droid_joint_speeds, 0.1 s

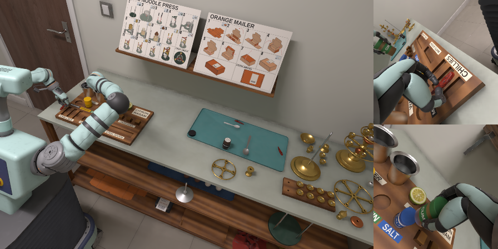R joints 130 57 -103 99 98 -69 92, 628 -100 153, 0 -1 -100, 100 5 0, 32, tips 13 16 105, 17 61 106, 4 61 105. L joints 75 65 -49 100 131 -82 -21, 534 154 58, 0 0 -100, 0 100 0, 2, tips 15 -28 90, 16 -47 92, 5 -37 55. Torso joints 122. Base. Camera -264 -827 1056, 69 19 -70, 36 -93 9

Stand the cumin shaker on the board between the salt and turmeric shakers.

[0.00, 0.00, 0.00, 0.00, 0.00, 0.00, 0.00, 0.78, 0.000, 0.000, 0.000, 0.000, 0.000, 0.000, 0.000, 0.000, 0.000, 0.00, 0.00, 0.00, 0.00, 0.00, 0.00, 0.00, 1.00, 0.000, 0.000, 0.000, 0.000, 0.000, 0.000, 0.000, 0.000, 0.000, 0.000, 0.000, 0.000, 0.00]
